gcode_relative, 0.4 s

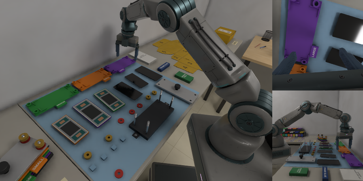R 491 -483 98, 0 1 -100, -96 26 1, 100. Base. Camera 412 360 543, 0 -77 -63, -99 -7 9

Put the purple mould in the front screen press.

G91 G1 X31.7 Y-38.7 Z-26.5 A0.1 B0.1 C-15.4 S100.0
